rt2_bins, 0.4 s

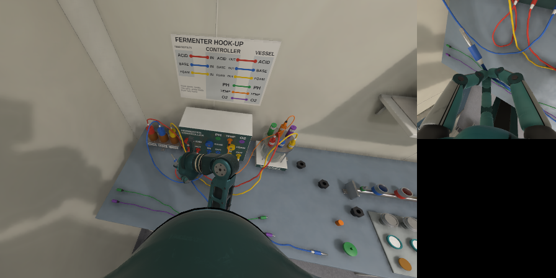R 392 101 228, 20 41 -89, -31 -84 -45, 0, tips 0 -5 152, 10 6 153, -6 4 152. Base. Camera 105 -1 815, 61 -1 -79, -1 -100 0

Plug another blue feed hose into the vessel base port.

0 160 91 108 154 131 76 217 128 128 128 128 128 128 128 128 128 128 128 128
